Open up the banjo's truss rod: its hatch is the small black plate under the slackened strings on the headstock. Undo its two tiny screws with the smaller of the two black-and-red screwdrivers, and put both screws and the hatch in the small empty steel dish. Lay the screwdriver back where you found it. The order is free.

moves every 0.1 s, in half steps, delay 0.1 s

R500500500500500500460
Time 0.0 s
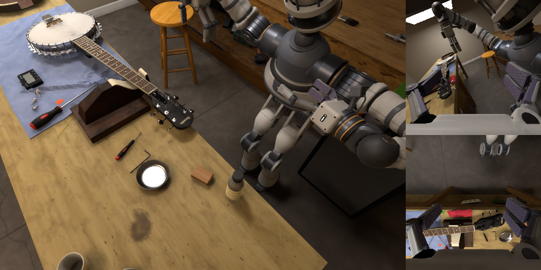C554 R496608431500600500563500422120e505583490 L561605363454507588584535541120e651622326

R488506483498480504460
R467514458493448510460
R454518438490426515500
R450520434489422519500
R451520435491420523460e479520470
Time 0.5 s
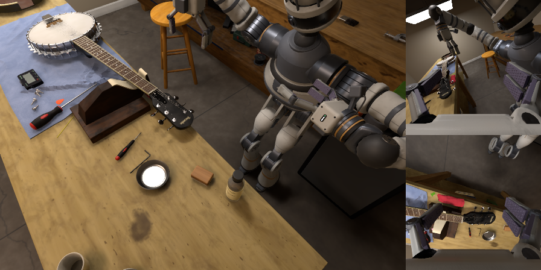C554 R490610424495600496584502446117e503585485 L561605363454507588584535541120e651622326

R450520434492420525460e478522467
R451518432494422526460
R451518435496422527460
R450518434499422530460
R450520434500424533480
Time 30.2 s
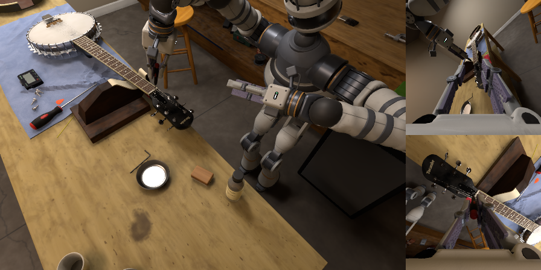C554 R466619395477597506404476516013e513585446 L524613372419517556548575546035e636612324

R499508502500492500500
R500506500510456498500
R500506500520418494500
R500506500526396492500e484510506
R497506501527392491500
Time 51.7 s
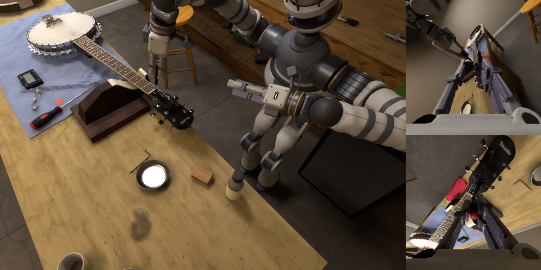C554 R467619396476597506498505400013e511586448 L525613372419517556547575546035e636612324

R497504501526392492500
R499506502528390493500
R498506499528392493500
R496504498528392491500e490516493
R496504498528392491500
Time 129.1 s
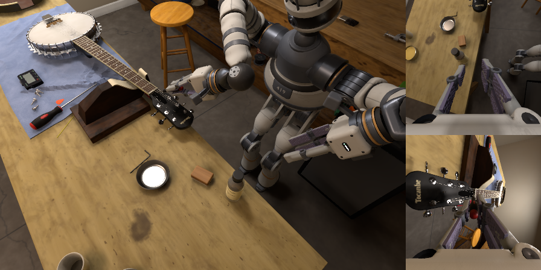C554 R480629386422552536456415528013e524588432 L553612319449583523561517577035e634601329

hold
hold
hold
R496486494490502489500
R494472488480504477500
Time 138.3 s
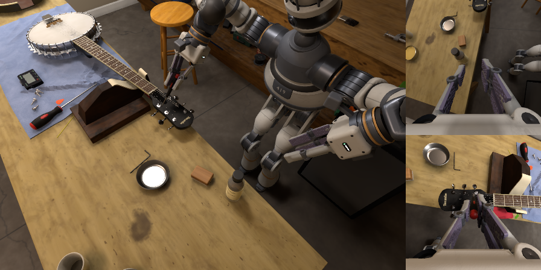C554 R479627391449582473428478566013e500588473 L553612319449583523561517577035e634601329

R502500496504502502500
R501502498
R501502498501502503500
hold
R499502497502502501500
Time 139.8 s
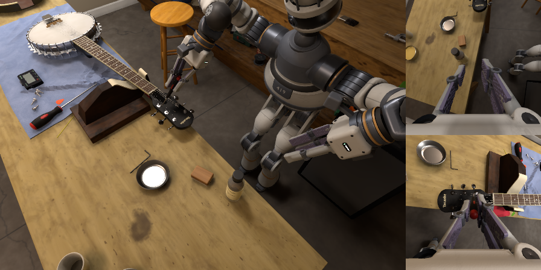C554 R480627389445581480432471568013e503585468 L553612319449583523561517577035e634601329

R500502496504504502500
hold
R499502497502502501500
R499502497504502502500
hold
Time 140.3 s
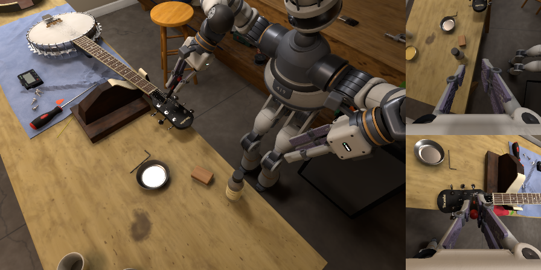C554 R480627389443581483434469569013e504585466 L553612319449583523561517577035e634601329

hold
R499502497502502501500
R499502497504502502500
R499502497504502502500
R499500497502502501500
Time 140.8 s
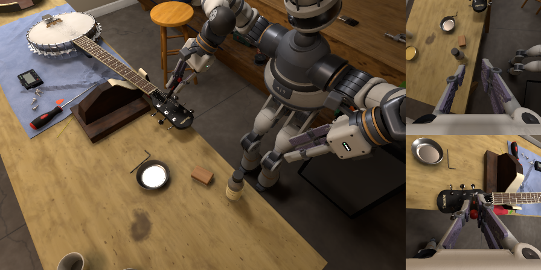C554 R480627388442580486436466569013e505584463 L553612319449583523561517577035e634601329

R499500497502502501500
R501502498503502504500
R501502498503502504500
hold
R499500497502502501500
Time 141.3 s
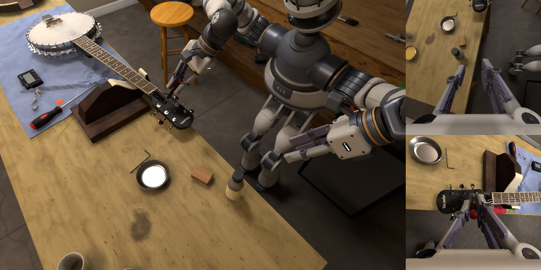C554 R481627388441580488437464569013e506584461 L553612319449583523561517577035e634601329

hold
R502502496503502504500
hold
R499500497502502501500
R499500497502502501500
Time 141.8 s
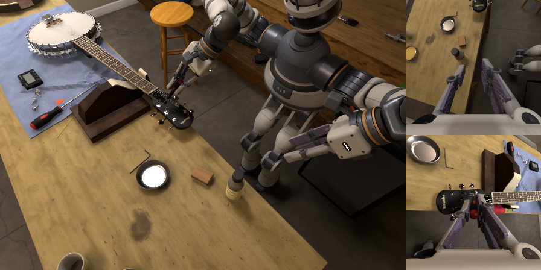C554 R481628387439579491439461569013e507584459 L553612319449583523561517577035e634601329

hold
R501502498501502503500
R499500497502502501500
R500500496504502502500
hold
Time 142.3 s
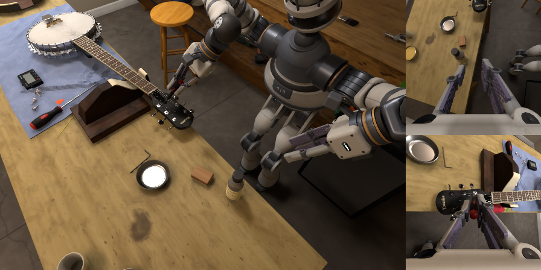C554 R481628386439579493441460570013e508583457 L553612319449583523561517577035e634601329

hold
R498498499501500498500
hold
R498500499501500498500
R498500499501500498500
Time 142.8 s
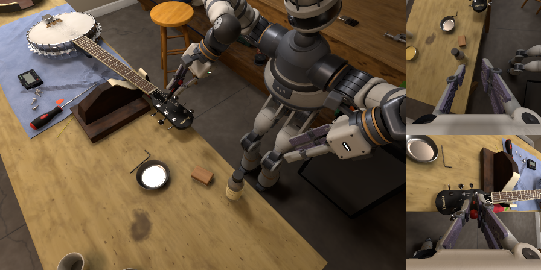C554 R481627386439579495441459570013e509584456 L553612319449583523561517577035e634601329

R496498498502500496500e494508495
hold
R496500498501500498500
R498500499501500498500
R496500498502500496500
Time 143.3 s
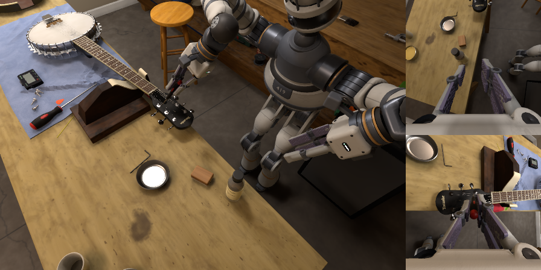C554 R480627386441581497440459569013e508585455 L553612319449583523561517577035e634601329

R496500498502502496500
R496500498502502496500
hold
R496500500502500496500
hold
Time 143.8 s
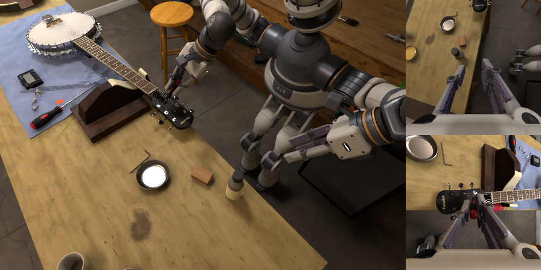C554 R480627385443582498440460569013e508585454 L553612319449583523561517577035e634601329

R496500498504500497500
R496500498504500497500
hold
R497500501501500498500
R496500500502500496500
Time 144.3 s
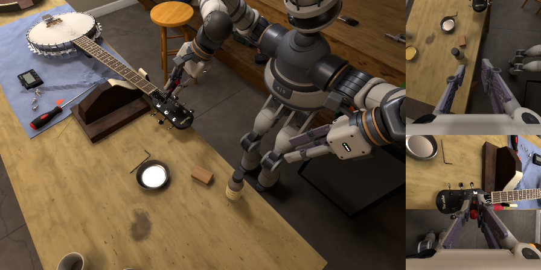C554 R479626385446584500439461568013e508586452 L553612319449583523561517577035e634601329

R496500500502502496500
R496500500502502496500
hold
R496500500504500497500
hold
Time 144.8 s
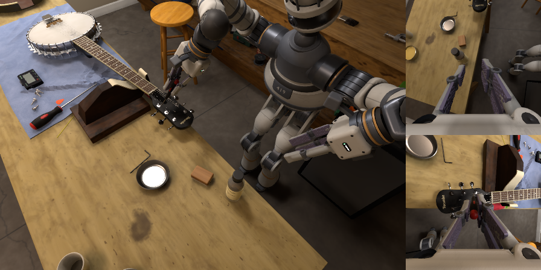C554 R479626385449586501438462568013e508586451 L553612319449583523561517577035e634601329

R495500497504502497500
R496500498
R496500500501500498500
R496500500501500498500
R496500500502500496500
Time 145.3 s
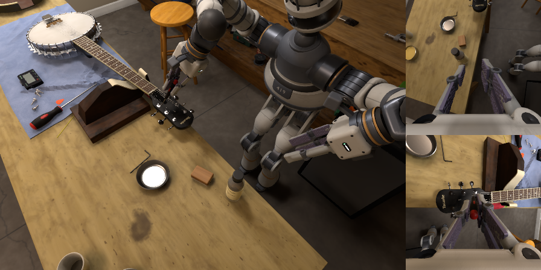C554 R478626385451587503437462568013e509587449 L553612319449583523561517577035e634601329

hold
R496500498503502499500
R496500498504502497500
R496500498
hold
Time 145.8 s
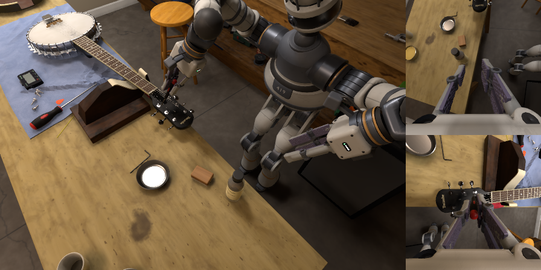C554 R477625384454589505436463568013e509588447 L553612319449583523561517577035e634601329

hold
R497500501500500500500
R496500500501500498500
R496498500502500496500
hold
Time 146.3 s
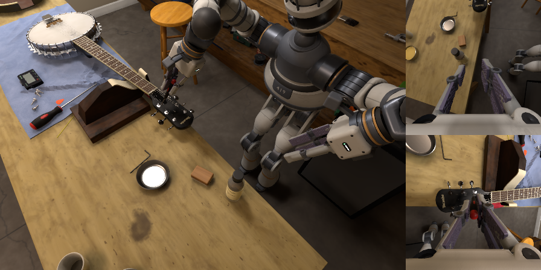C554 R477625384455589506436464567013e509588447 L553612319449583523561517577035e634601329

R498500499501500498500
R498500499501500498500
R496498498502500496500
hold
R496498498501502498500
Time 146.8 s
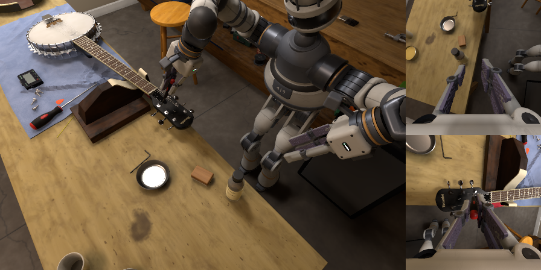C554 R476625384458591507435465567013e510589445 L553612319449583523561517577035e634601329

R496498498501502498500
R498500499501500498500
hold
hold
hold
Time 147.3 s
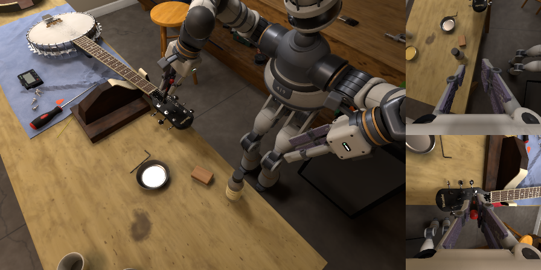C554 R476625384459591508435465567013e510589444 L553612319449583523561517577035e634601329

hold
R502500501
R503500499
R503500499
R504500497
R504502495
R505502494
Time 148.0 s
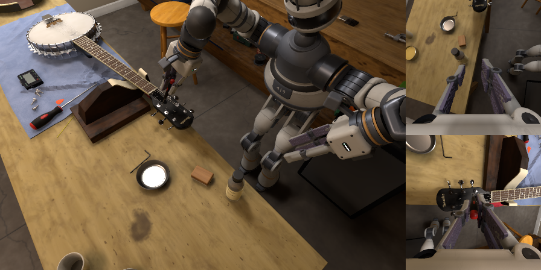C554 R476625384459591508435465567013e510589444 L553612319449583523561517577035e634601329

R505502494
R504502495
R504502495
R504502495
R504500495
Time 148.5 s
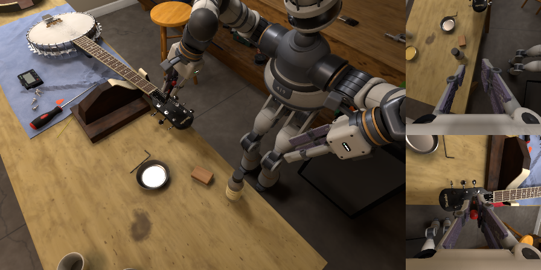C554 R478625382459591508435465567013e511589443 L553612319449583523561517577035e634601329

R505500494
R505502494
R504502495
R504502495
hold
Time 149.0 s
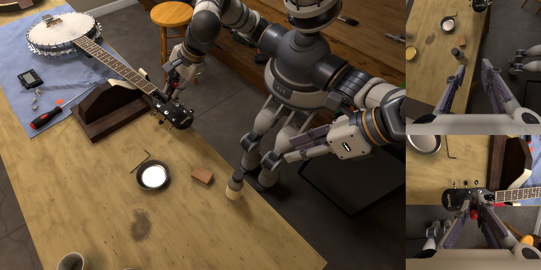C554 R479625381459591508435465567013e512590441 L553612319449583523561517577035e634601329

hold
hold
R504490500
R504482500499500497500
R494480517489496490500
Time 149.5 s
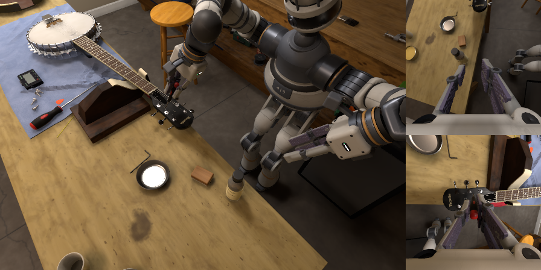C554 R480624381459591508435465567013e512589441 L553612319449583523561517577035e634601329

R479486539477492482500
R470488552470488479500e436500605
R474492550472490480500e443514595
R482500529483494485500e466514557
R489510508
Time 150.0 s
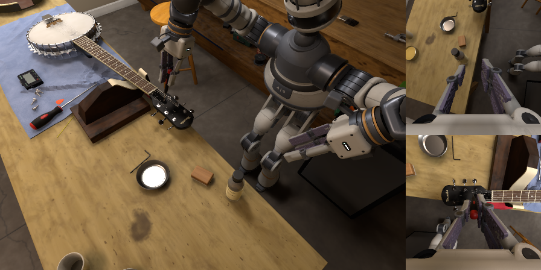C554 R475621390473595486426489567013e502589459 L553612319449583523561517577035e634601329

hold
R498506499
hold
hold
R500502500
R498504499
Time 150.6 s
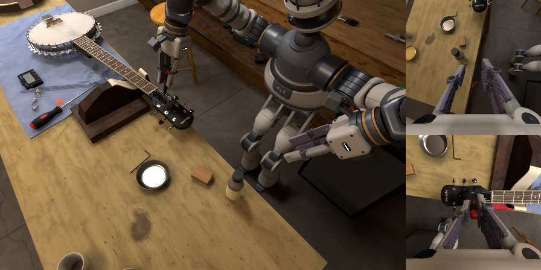C554 R474623391475596485426491566013e500590462 L553612319449583523561517577035e634601329

R499504497
R502502496
R504502495
R504500495
R504500495
